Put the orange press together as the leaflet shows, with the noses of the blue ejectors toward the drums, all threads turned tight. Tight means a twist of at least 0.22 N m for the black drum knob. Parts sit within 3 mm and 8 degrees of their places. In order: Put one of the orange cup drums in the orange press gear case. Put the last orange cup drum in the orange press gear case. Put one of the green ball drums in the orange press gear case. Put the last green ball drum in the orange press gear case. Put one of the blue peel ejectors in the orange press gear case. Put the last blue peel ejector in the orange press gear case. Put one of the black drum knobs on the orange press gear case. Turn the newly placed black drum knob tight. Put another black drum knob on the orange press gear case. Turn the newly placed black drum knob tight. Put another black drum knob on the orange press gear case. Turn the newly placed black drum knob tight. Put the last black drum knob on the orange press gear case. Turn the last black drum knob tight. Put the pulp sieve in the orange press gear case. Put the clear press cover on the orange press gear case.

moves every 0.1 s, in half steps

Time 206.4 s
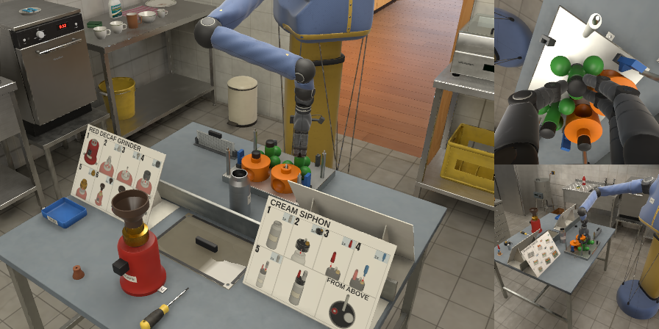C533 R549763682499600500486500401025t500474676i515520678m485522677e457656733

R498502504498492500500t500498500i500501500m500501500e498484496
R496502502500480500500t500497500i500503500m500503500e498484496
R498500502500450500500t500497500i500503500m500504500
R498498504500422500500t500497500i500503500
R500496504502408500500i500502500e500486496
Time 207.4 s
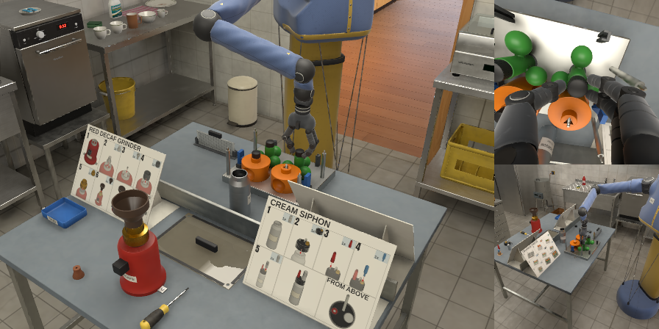C533 R549764682499600500593500463036t500470676i515528678m485528677e457648731

R502494502500406500500
R502496504502406502500
R502496502502404502500i500501500m500501500e503486494
R502498502502404500500
R502498502500404500500e500482496
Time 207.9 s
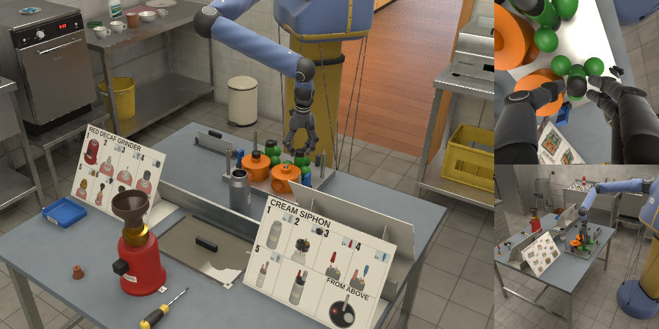C533 R549764683499600500586501551038t500469676i515529678m485530678e458644729

R500498502500402500500
R500494502502402500500
R502496504502402500500
R502496504500402500500e505484493
R502498504500402500500
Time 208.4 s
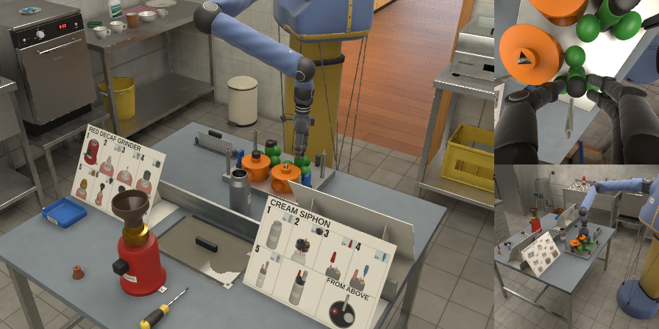C533 R549764683499600499511501599038t500469676i515530678m485530678e458639728

R502496502502400500500
R502496502502402502500e503480494
R500496502500404502500
R502496502500402500500
R502498504502402500500
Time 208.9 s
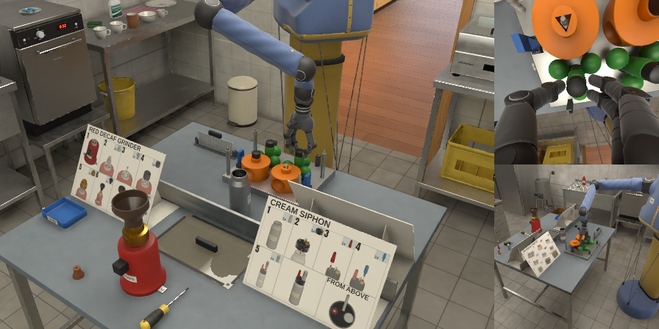C533 R549764682499600499427500568038t500469676i515530678m485530678e460634726

R500498504502402500500e507484493
R502496502502404500500
R502496502500402500500
R502496502500402500500e503482496
R500496502502402500500
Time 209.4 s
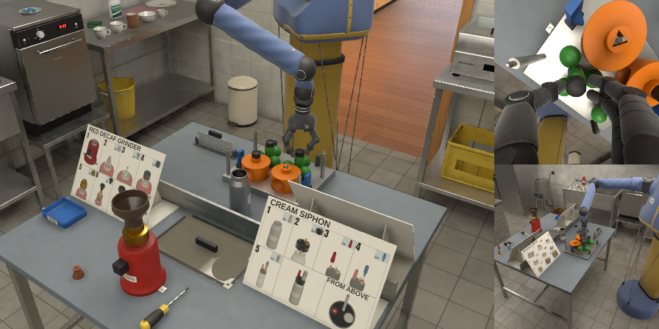C533 R549763682499600499401499483038t500469676i515530678m485530678e461629724

R502496502502404500500
R502496504500402500500e509482493
R500496504500430500500
R500496502500472500500
hold
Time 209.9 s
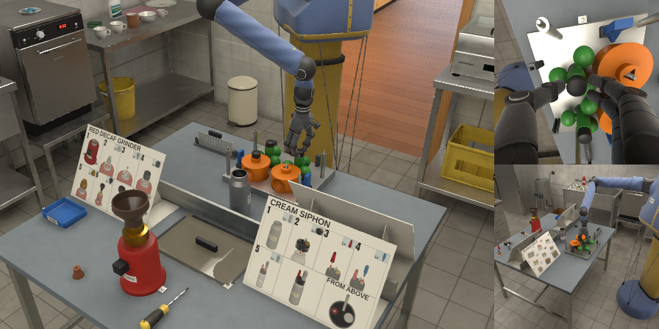C533 R549763683499600499428499431038t500469676i515530678m485530678e462625723

hold
R502498502t500501500i500499500m500499500
R502498502500502500500t500504500i500496500m500495500
hold
R502496504500502502500t500504500i500496500m500495500
Rt500499500i500496500m500495500
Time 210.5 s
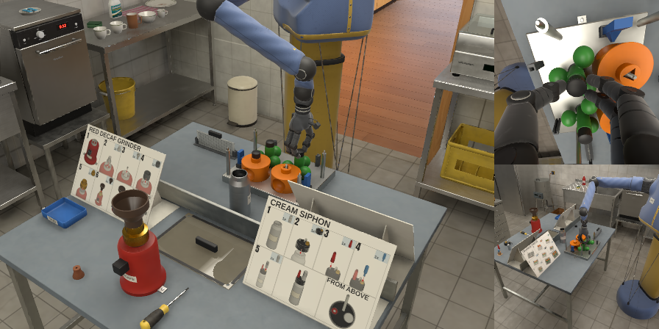C533 R549764683499600500427499432032t500471677i515526678m485525678e463625723

R500496502500508500500i500496500m500495500
R500498502498542500500i500496500
R500498502498580500500t500505499i500498500m500498499
R502498504498596500500t500514496i500493498m500493497
R502498504498598500500t500522492i500487495m500487494e493522507
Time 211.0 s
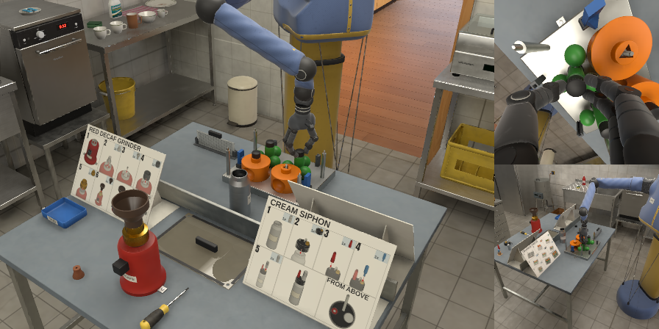C533 R549764683499600499403499475027t500472676i515522678m485521677e462629724

R502496502498598500500t500522491i500486494m500485494
R500496502498598500500t500522492i500485495m500484495
R500496502498598498500e493516507
R500496502498598498500m500485495
R500496502498596500500
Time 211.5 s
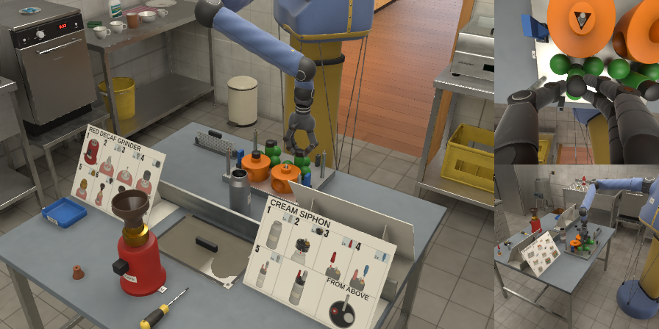C533 R549764683499600500422500563024t500473676i515521677m485520677e460633726

R500496502498594500500
R500496502498594500500
R498496502498594500500t500520492i500487495m500486495e495516507
R498496502498596500500
R498496502498596500500t500520493m500487495
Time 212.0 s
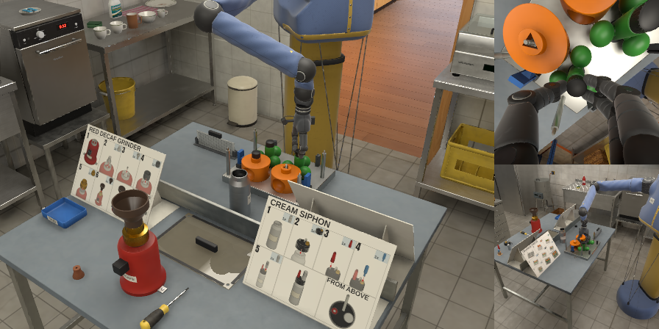C533 R549764682499600500491500600024t500473676i515521677m485520677e459638727

R498496502498594500500i500488495
R498496504498594500500e495514507
R498496504498594502500t500519493
R498496504498594502500
R500496504498594500500
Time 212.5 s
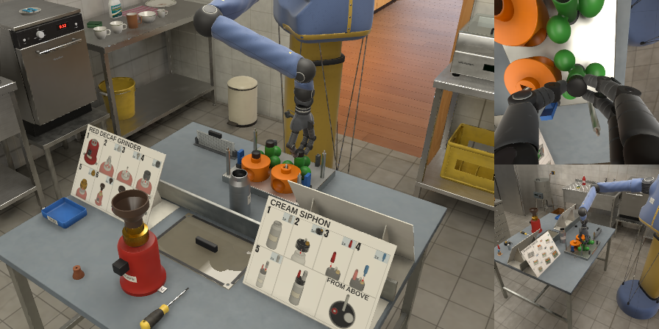C533 R549764682500600500578500563024t500474676i515521677m485520677e458643729

R498496504498594500500e498512504
R498496504498594502500
R501496506498594502500
R501496506498594500500
R501496506498594500500e500514504
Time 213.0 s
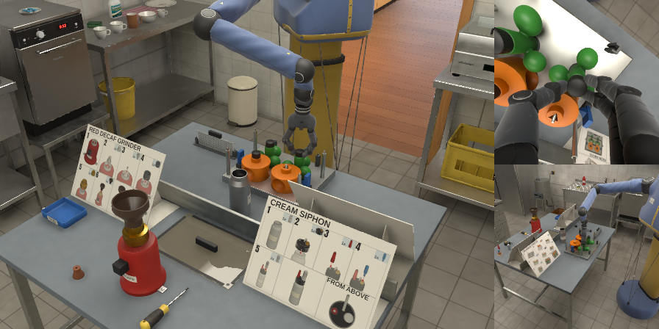C533 R549764682500600499598500479024t500474676i515521677m485521677e457647731

R501496506498594502500t500519492i500486495m500485495
R502496504500594502500
R502496504500594500500
R502496504498594500500e500514504
R502496504498594500500
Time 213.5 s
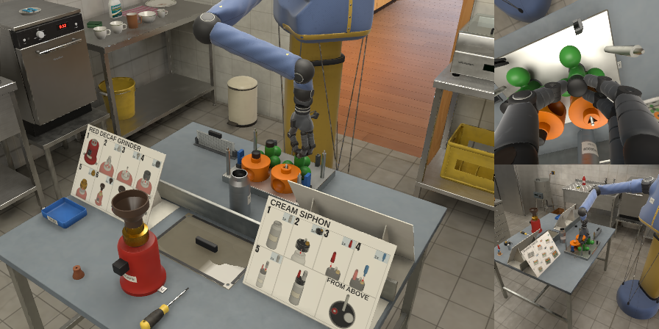C533 R549764682499600499544499410024t500474676i515521677m485521677e457651732

R502496504500594500500
R502496504500586500500t500520492i500485495e502510502
R502496502500550500500
R502496502500516500500
hold
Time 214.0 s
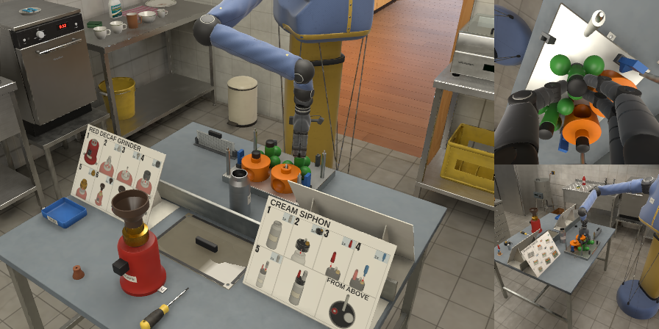C533 R549764683499600499488499401024t500474676i515521677m485521677e457653733

hold
Rt500514495i500489497m500489497e502492496
R502496502500498500500t500504499i500497499m500497499
R502496502500492500500t500499500i500501500m500501500e501482494
R500496504500480500500t500498500i500502500m500502500e501480494
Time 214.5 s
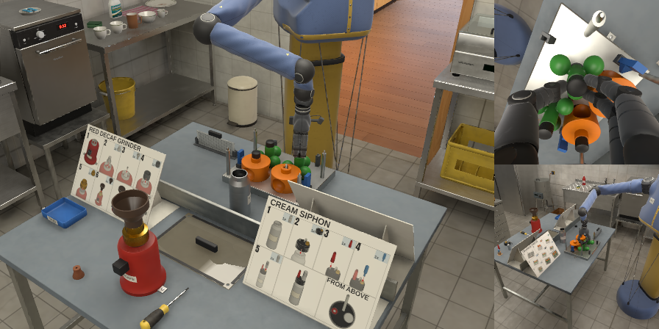C533 R549764682499600499490499400026t500473676i515522677m485521677e457650732

R500496504502448500500t500497500i500503500m500503500
R500498504502418500500t500497500i500503500m500504500e503486494
R502496502500406500500t500499500
R502496502500402502500i500501500
R500496504502402502500i500503500m500503500
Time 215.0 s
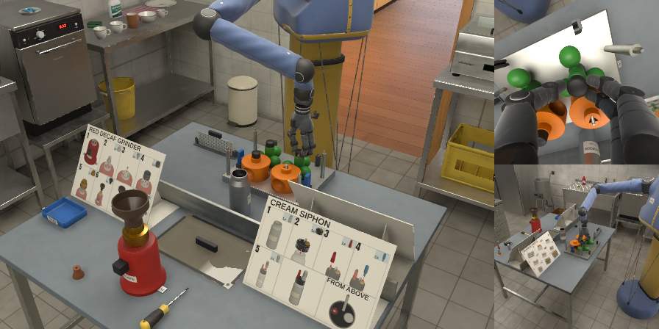C533 R549764683499600499558500419033t500470676i515526677m485526677e457646730

R502496502502402500500t500499500m500503500e503482494
R502496502502402500500i500503500m500503500
R500496504502402502500
R500498502500404500500
R502498502500402500500e502484496
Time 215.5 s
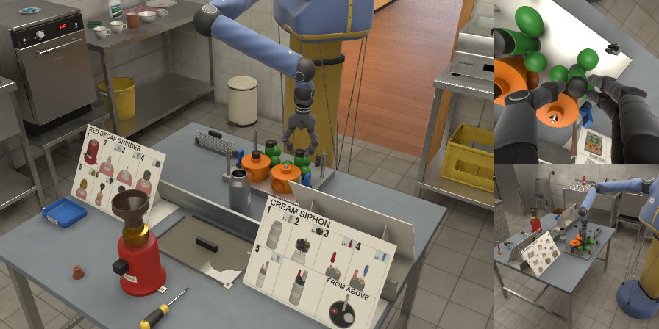C533 R549764683499600499600501497038t500469676i515529677m485529677e458642729

R502496502502402500500
R502494502502402502500
R500498504502402502500e503484494
R502498504500402500500
R502496502500404500500
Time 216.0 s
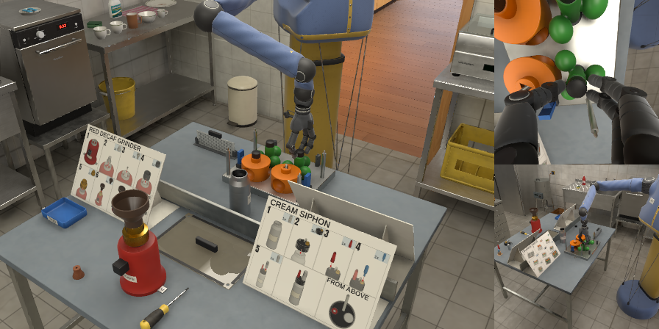C533 R549764683499600499569501573038t500469676i515530678m485529677e459637727

R500496502502404500500e507484493
R502496502502402500500
R502496502500404500500
R500498504500404502500e505480493
R502494502500402500500
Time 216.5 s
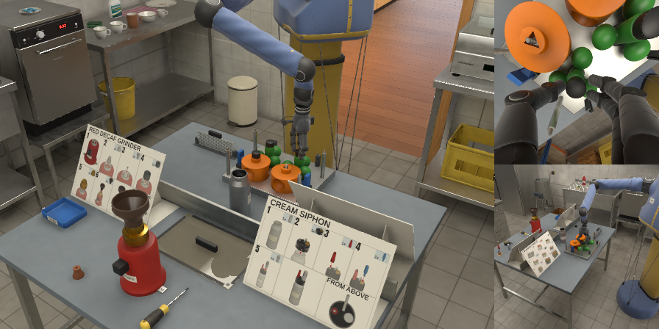C533 R548764683499600499475501597038t500469676i515530678m485529677e460632725

R504496503502404500500
R500498504502408502500e504500498
R502496502500412500500
R502496502502410500500
R500496502502408500500
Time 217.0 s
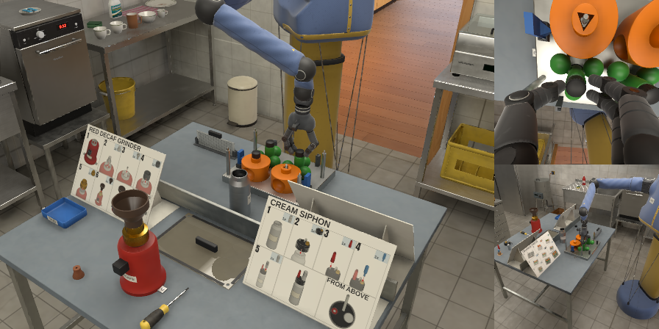C533 R549764683499600499410500543038t500469676i515530678m485529677e461629724

R500498502500404500500e509484493
R502496502500402500500
R502496504502402500500
R500496504502404502500e509482493
R502496502500406500500
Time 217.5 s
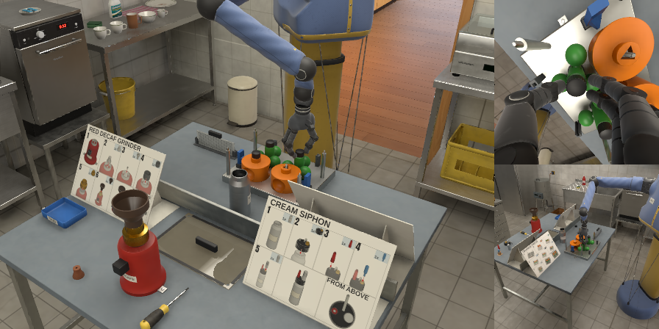C533 R549764683499600500411499455038t500469676i515530678m485529677e464623722

R502498502500436500500
R500496502500474500500
hold
hold
Rt500502500i500499500m500499500
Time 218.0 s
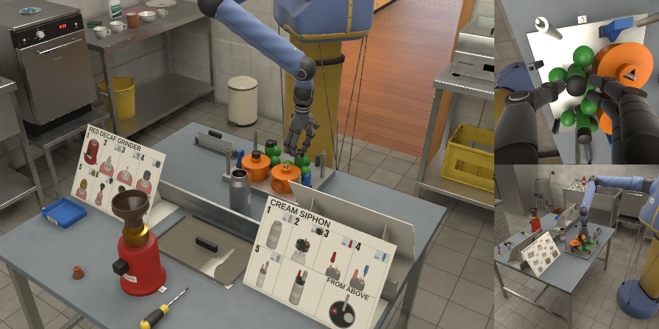C533 R549764683499600499428499431038t500469676i515530678m485529677e464622722

R502498502500502500500t500504500i500491500m500491500
Rt500504500
Rt500499500i500496500m500496500
R500496502500502500500t500501500i500501500m500501500
R502498502500510500500t500509498i500496499m500496499e504496498
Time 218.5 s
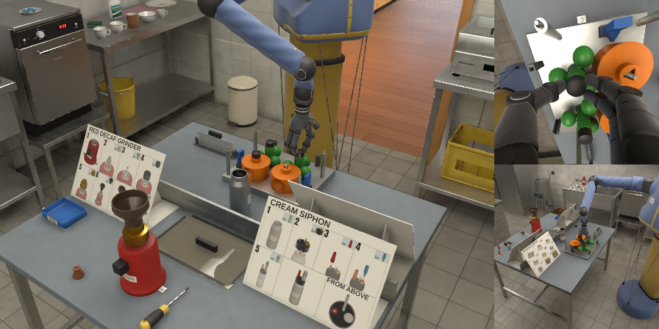C533 R549764683500600500426499433030t500470677i515524678m485523678e464622722

R502498504498542500500t500518494i500489496m500489496e500504500
R502496502498578500500t500523491i500484494m500484494
R500496502498596500500t500521492m500486495
R500496502498600500500t500521492i500484495m500486495
R500496502498600500500
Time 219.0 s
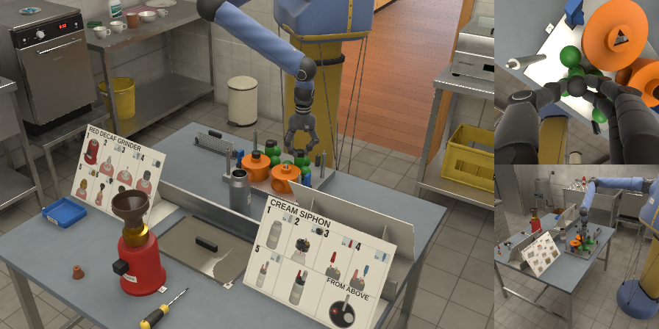C533 R549764683499600499400499502024t500474676i515522677m485520677e462626723

R498496502500600500500e493522507
R500496502500598500500
R500496502498600500500
R498496502498600500500
R498496502498598500500e495520507
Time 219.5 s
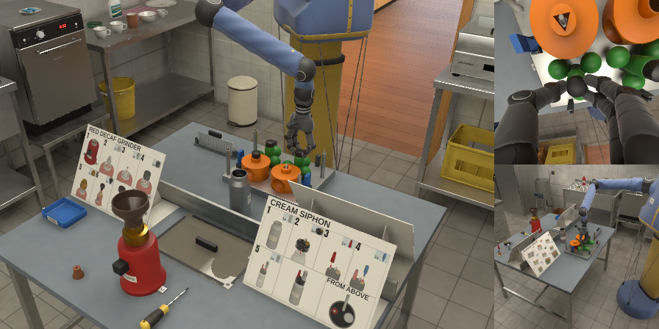C533 R549764682499600500442500582024t500474676i515521677m485520677e460632725

R498496504498598500500
R498496504498598500500
R498496504498598500500e493514507
R498496504498596500500
R498496504498596500500
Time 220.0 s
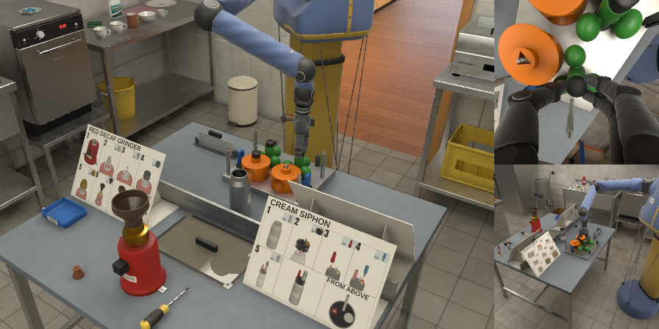C533 R549764682499600499531501595024t500474676i515521677m485520677e459636727

R498496504498594500500
R498496504498594500500
R498496504498596500500e498514504
R500496504498596500500
R500496504498594500500
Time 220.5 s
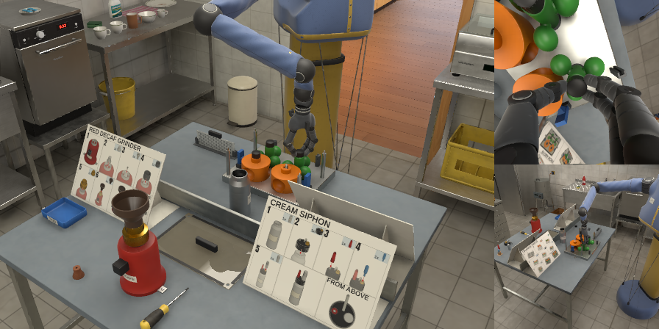C533 R549764682500600499593500535024t500474676i515521677m485520677e458641729

R500496504498592500500
R501496506498594502500e498516504
R500496504498596502500
R500496504498594500500
R500496504498594500500e498512504
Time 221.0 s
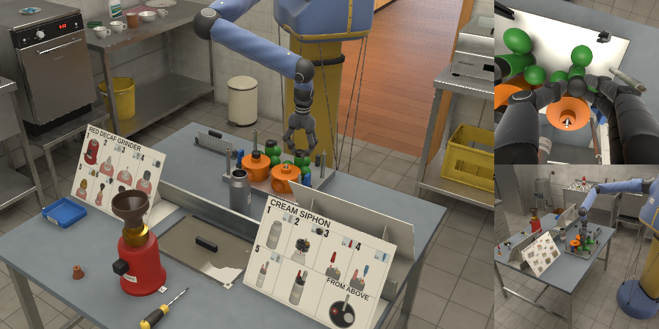C533 R549764682500600499587500450024t500474676i515522677m485521677e457646730

R500496504498594500500
R502496504498596500500
R502496504500594500500
R500496504500594500500e502512502
R502496502498594502500
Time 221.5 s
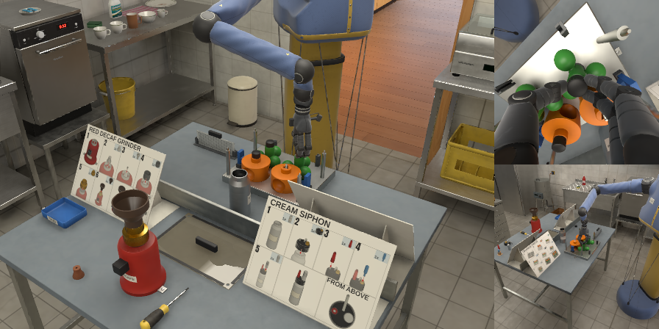C533 R549764683500600499515499401024t500474676i515522677m485521677e457649732

R502496502498574502500
R500496502500538500500
R500496502
hold
hold
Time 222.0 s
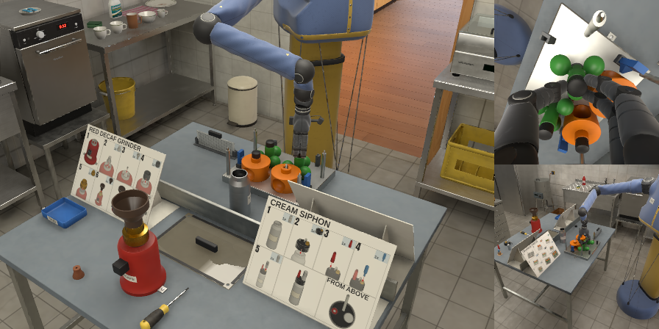C533 R549764683500600499489499401024t500474676i515522677m485521677e457651732

Rt500511496i500491497m500493498e502488496
Rt500501500i500499500m500499500
R502496502500492500500t500499500i500501500m500501500e503484494
R502496502500478500500t500498500i500503500m500503500e503478492
R502498502500446502500t500497500i500503500m500504500
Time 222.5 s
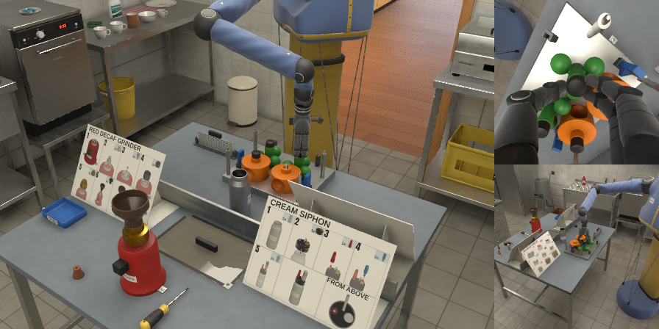C533 R549764682499600499502499400030t500471676i515524678m485523677e457647731

R502498504502418502500i500503500
R502496502502406500500e500484496
R500494502502402500500i500503500m500503500
R500496504502402500500i500503500m500503500
R502498502500402500500m500504500e503482494
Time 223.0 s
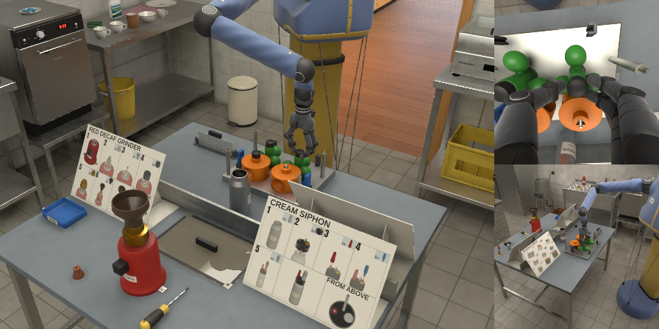C533 R549764683499600500579500439036t500470676i515528678m485527677e458643729

R502498502500402500500t500499500i500502500
R502496502502404502500
R500496504502402502500
R500496504502402500500e502484496
R502496502502402500500m500500501
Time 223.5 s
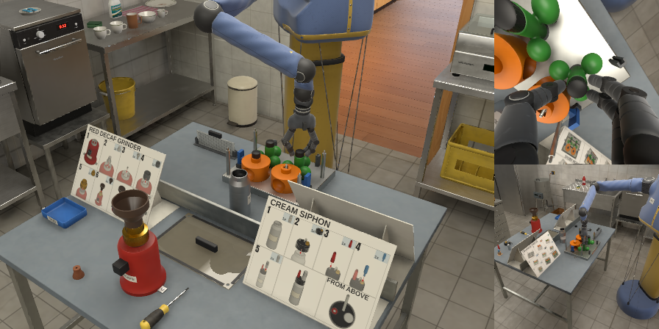C533 R549764683499600500596501527038t500469676i515530678m485530677e459638727

R502496502500404500500
R502498504500404500500e503484496
R502496502500402500500
R502494502502402500500
R500498504502402502500e505482493
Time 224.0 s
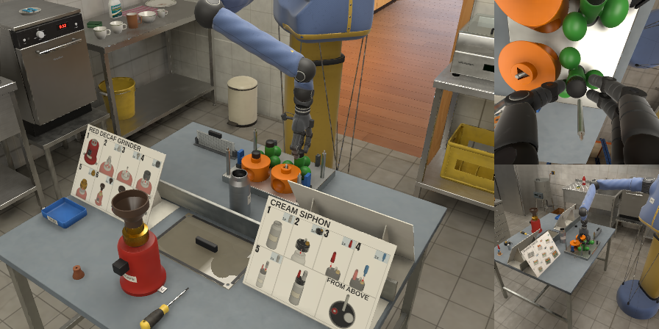C533 R549764683499600500537500593038t500469676i515530678m485530678e460633726

R502496502500406500500
R502496502500412500500
R500496504500412502500
R502496502500408500500
R502498502502404500500
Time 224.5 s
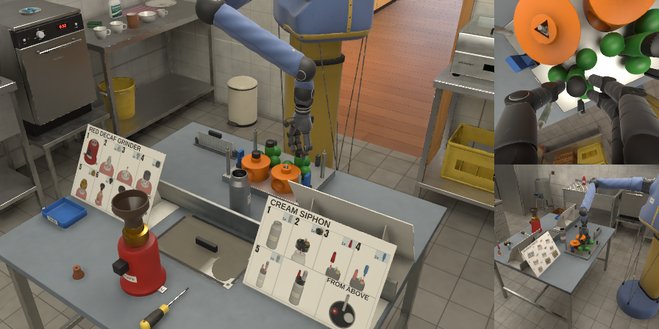C533 R549764683499600499453500588038t500469676i515530678m485530678e461629724

R500498502502402502500
R502496502500404502500
R502496504502404500500
R502496504502404500500
R500496502502402500500e509478493
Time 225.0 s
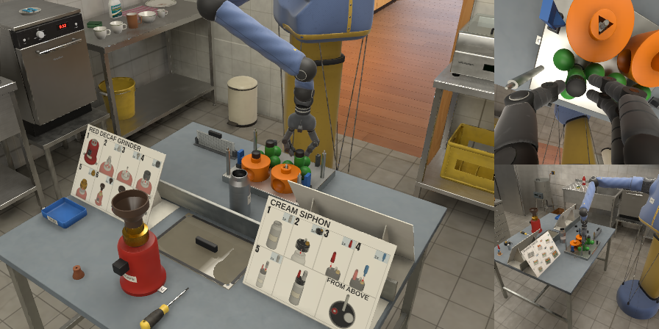C533 R549764683499600500401499516038t500469676i515530678m485530678e463625723

R502496502500402500500
R502496502500412500500
R500496502500448500500
hold
R500498504
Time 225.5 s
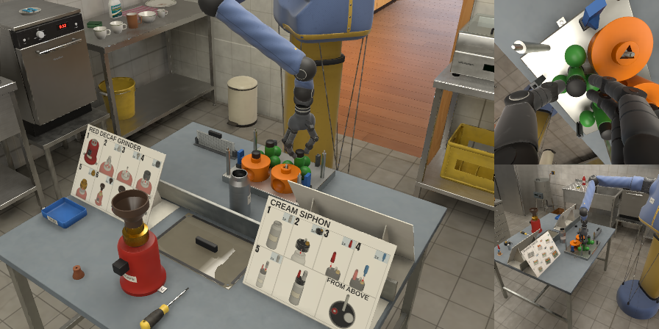C533 R549764682499600499406499466038t500469676i515530678m485530678e465621722

hold
Rt500505500i500496500m500494500
Rt500508500i500492500m500493500
Rt500506498i500496499m500495498
Rt500512496i500492498m500491497
R500498502500502502500t500519492i500488495m500487495
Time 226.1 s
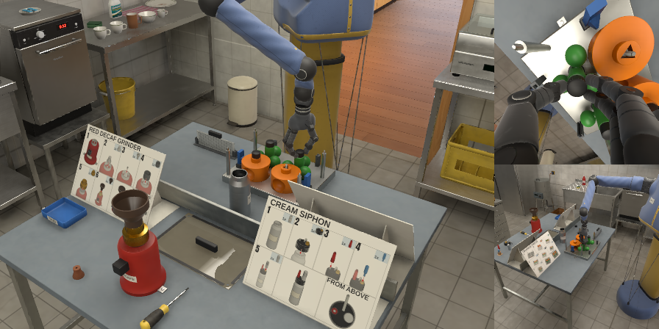C533 R549764683500600499406499466027t500473676i515524677m485523677e465621722

Rt500519493i500488496
R500496500500512500500t500521492i500486496m500486496
R500496500500548500500i500487496e496508502
R498496502498582500500
R500496502498598500500
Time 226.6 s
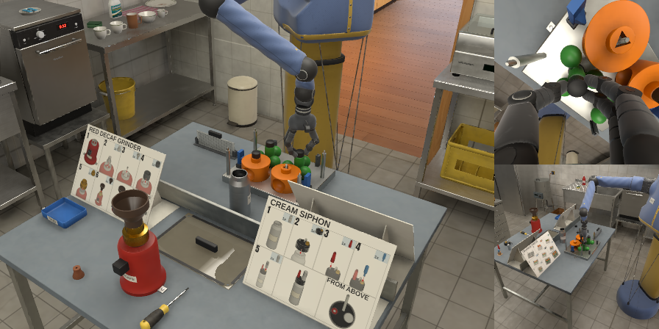C533 R549764683499600500400499498024t500474676i515522677m485521677e464623722

R498496502498600500500
R498496502498600500500e487522510
R498496502498602500500
R498496502498600500500
R498496504498598500500e489520509
